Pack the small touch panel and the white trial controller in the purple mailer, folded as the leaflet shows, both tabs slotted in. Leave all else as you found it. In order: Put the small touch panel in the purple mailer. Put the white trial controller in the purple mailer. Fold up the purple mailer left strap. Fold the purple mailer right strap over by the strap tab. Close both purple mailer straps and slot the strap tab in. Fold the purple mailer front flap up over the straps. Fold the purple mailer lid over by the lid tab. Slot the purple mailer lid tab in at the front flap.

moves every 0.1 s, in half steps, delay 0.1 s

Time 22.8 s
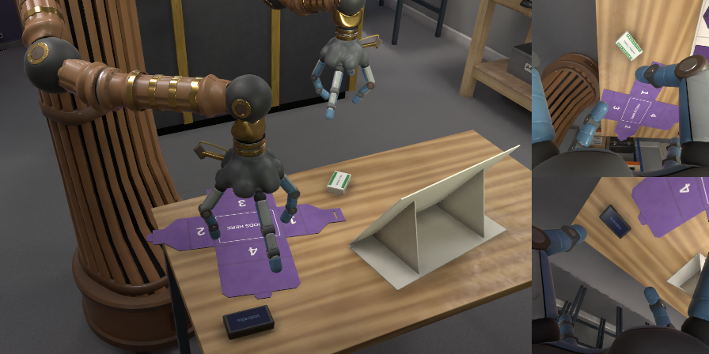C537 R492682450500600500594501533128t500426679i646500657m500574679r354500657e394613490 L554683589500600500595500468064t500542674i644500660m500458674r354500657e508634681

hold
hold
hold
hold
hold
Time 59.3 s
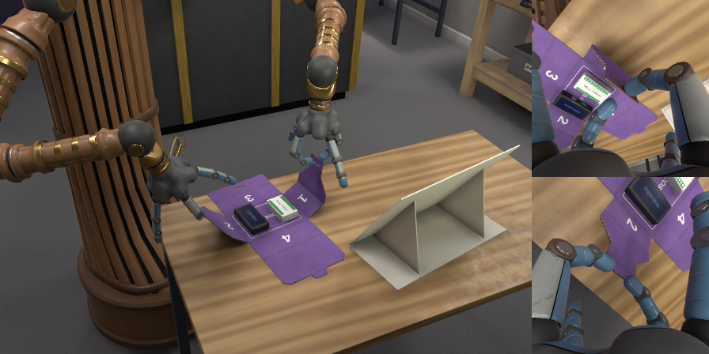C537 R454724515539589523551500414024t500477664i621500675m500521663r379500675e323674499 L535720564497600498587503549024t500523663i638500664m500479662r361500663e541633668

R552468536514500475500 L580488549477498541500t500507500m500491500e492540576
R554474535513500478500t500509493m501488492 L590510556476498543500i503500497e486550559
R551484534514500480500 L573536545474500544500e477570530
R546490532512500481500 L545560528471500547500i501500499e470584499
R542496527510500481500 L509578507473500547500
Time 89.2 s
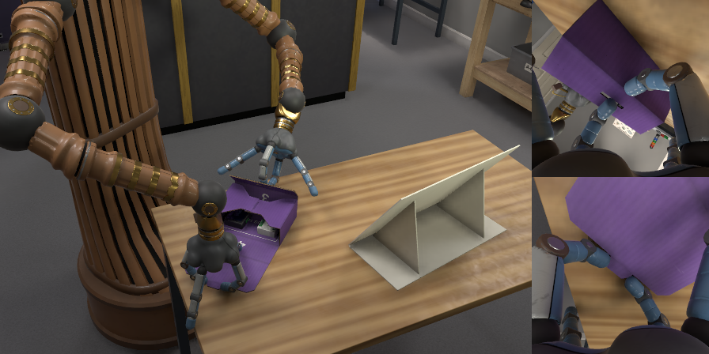C537 R468757477500600501593500463036t500467664i638500664m499524663r368500668e376636473 L497738554471561426522579557023t500522663i646500658m500479662r354500657e511682711

L497518493
Rr502500501 L497520499
L498522501496500501500
L498520501491500504500
Ri492500506 L499516503487500505500
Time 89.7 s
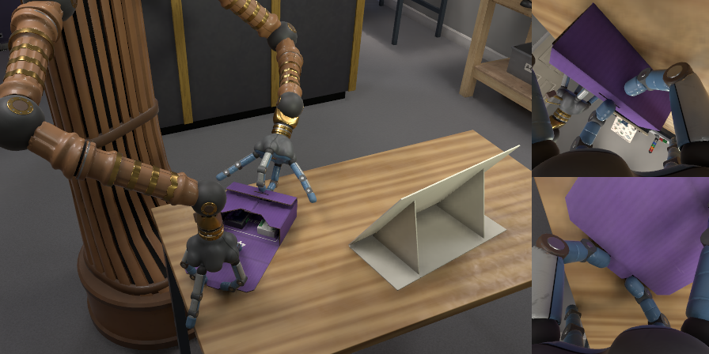C537 R468757477500600500593500463036t500467664i637500665m500524663r370499670e376636473 L497742553472563428523578559026t500522663i646500658m500476663r354500657e512683707

L499514503485500506500m499502501
L499512503m499504501
Lm499505500
L498506501500500500500m499506499
Lm499507499
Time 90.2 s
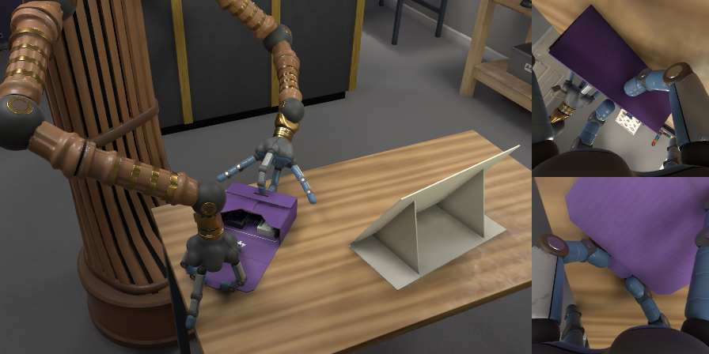C537 R468757477500600501593500463036t500467664i637500665m500524663r371499671e376636473 L497743553470555422520583552028t500521663i646500658m500474665r354500657e508686710

Lm499507498
R500500500t500507496m501489494 Lm500508497
R501488502502500499500t500508495m501487492r500501500 Lm500508497
R501472504506500498500 Lm500509496
R502456506511498496500t500509494
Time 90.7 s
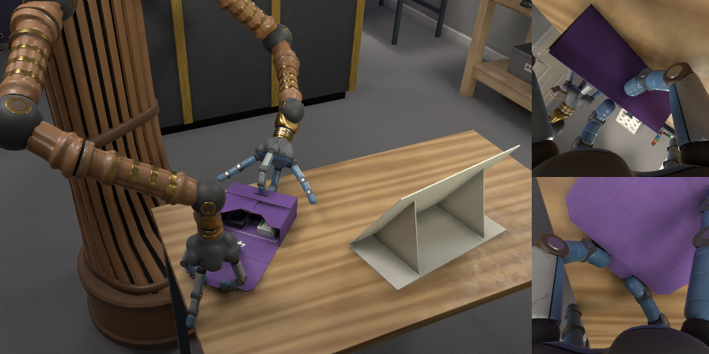C537 R468755477501600502593500463036t500467664i632500669m500523663r373499672e375636473 L497743553470555422520584551027t500522663i646500658m500475665r354500657e507686710

R504446509515498494500e481482494 Lm500510495
R505440513517500494500e476480494
R507436519519500493500e477488496 Lm500511494
R510432526521500492500e473492497
R512430532524500491500e476496498 Lm500512493
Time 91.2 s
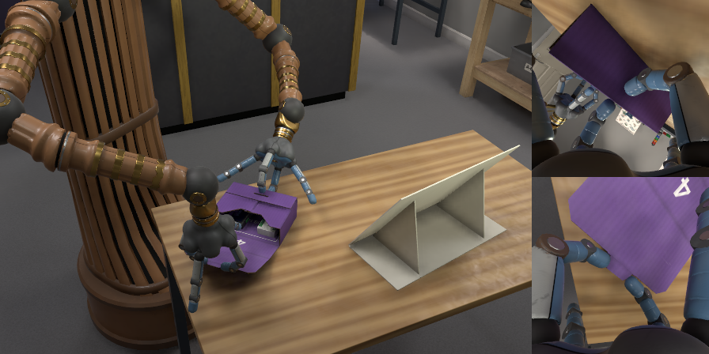C537 R469740480506598517593500463036t500468664i630500671m499524663r374500673e368632471 L497743553470555422520583551027t500522663i646500658m500475665r354500657e507686710

R515432539526500490500
R517436545526500490500 Lm500513492
R520440552526500490500t500508495m501486490
R522446558526500490500e495518504 Lm500514492
R524452564528500489500e496524506 Lm500514491
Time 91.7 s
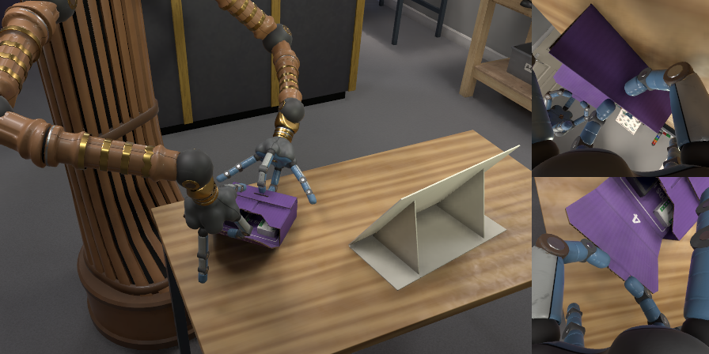C537 R474722492515591538593500463036t500468663i630500671m499524663r374500673e362632471 L497743553470555422520583552027t500522663i646500658m500475665r354500657e507686710

R524460568528500489500e501534508 Lm500515491
R524470570528500489500e506542511 Lt500499500m500515490
R524476570526500490500e507546512 Lm500516490
R524486568524500491500e508550514 Lm500516489
R523492566524500491500e508550516
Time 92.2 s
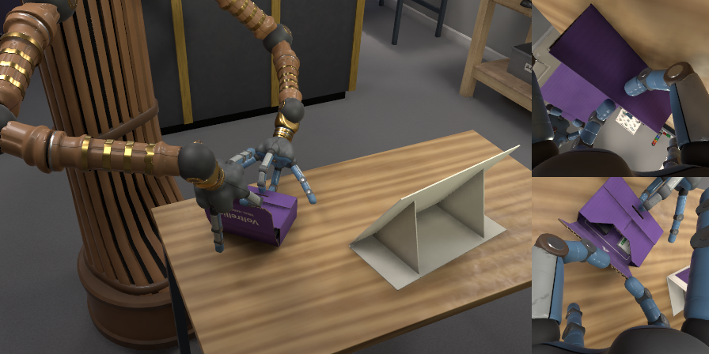C537 R481712509523577559593500463037t500467663i630500671m499524663r374500673e361639473 L497743553470555422520583552027t500522663i646500658m500475665r354500657e508686710

R521500562522500492500e511550517 Lm500517489
R519504555519500493500 Lm500517489
R516508547517500494500 L500508500m500517489
R510510539513500495500 Lm500517488
R504510522507500497500t500507496 Lm500518488
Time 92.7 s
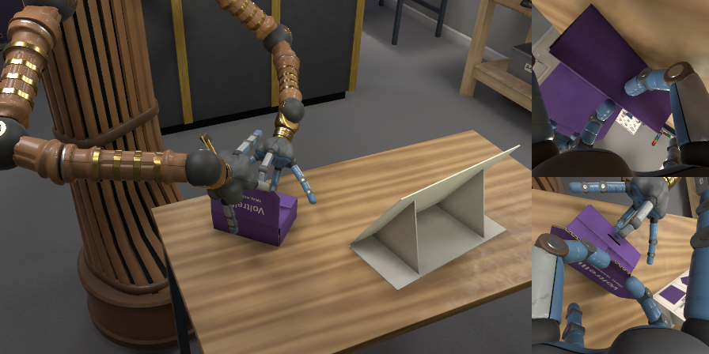C537 R487710524528564572593500463037t500468663i630500671m501524663r374500673e363651477 L497743553470555422520583552027t500522663i646500658m500476664r354500657e508686710

R499508509 Lt500498500
hold
Lm500519487
Rt500509496m499482488
Rt500515491i501500499m498475480r496500497
R496506501t500518489m498471476 Lm500520486
R493504492488498502500i500501500r497500498
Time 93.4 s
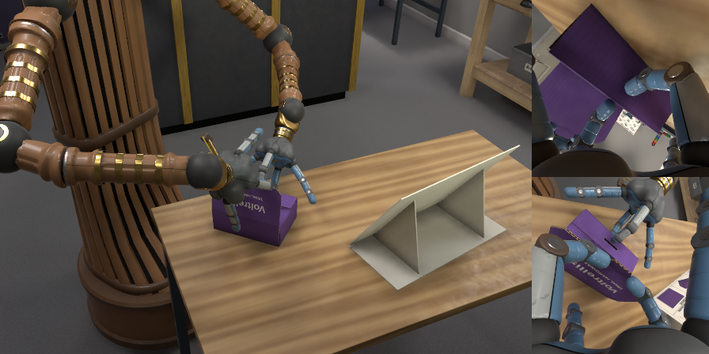C537 R487710525529562573593500463037t500468663i629500671m501524663r374500673e363654478 L497743553470555422520583552027t500522663i646500658m500476664r354500657e508686710

R487504483477500507500i496500502 Lt500497500
R484504476468500512500e512430474 Lm500520486
R483504472461500515500e524412472
R484506470453500518500i496500502m499470475e535400474 Lm500520486
R485508471446500521500i495500503e552388478
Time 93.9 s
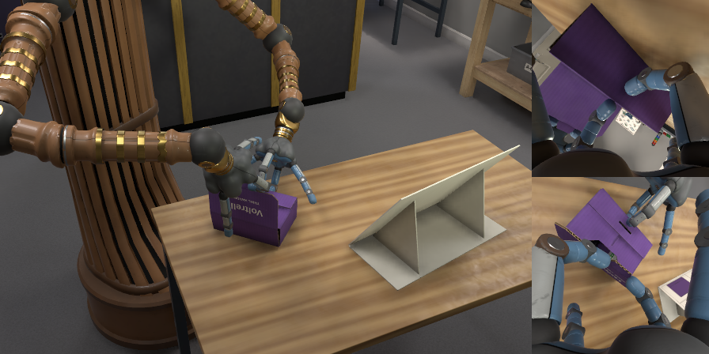C537 R484710518522581554593500463037t500468663i625500673m501524663r374500673e365639473 L497743553470555422520583552026t500522663i646500658m500477663r354500657e508686710

R487510477438500523500
R490510485435500525500t500517490i496500502 Lt500496499m500520487
R491512488433500525500
R492514490431500526500e639412533 Lm500521487
R493518492431500526500i498500500e651434548 Le502500495
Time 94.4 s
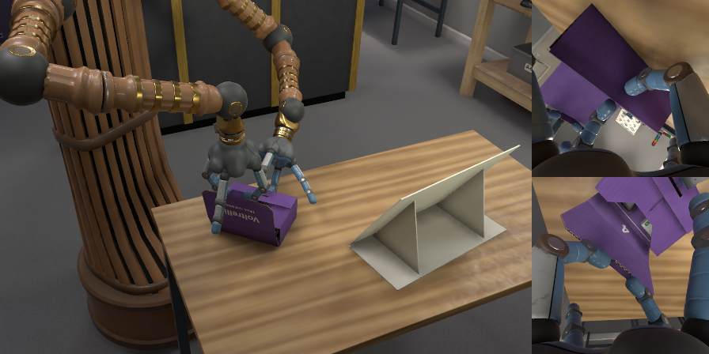C537 R481712511501600501593500463037t500468663i619500676m501524663r373500673e386610471 L497743553470555422520583552026t500522663i646500658m500477663r354500657e508686710

R493518494435500525500e646462558
R495520493440500523500i497500501e635486564 Lt500496498
R495520493447500518500e622504567
R496518495454500515500e597516559
R497516497466500511500e575518551 Lt500496498
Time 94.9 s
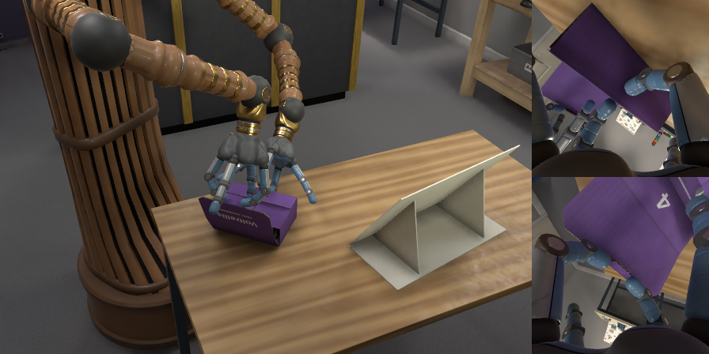C537 R479715506480585450593500464036t500468663i616500677m500524663r373500673e421599485 L497743553470555422520583551025t500522663i646500658m500478663r354500657e508685710

R501512508484500504500m499470473
R506508521503500497500
R509510529514502492500 Lt500496498m500520486
R510518533521500488500 L497510499
R509524529525500488500 Lm499520486
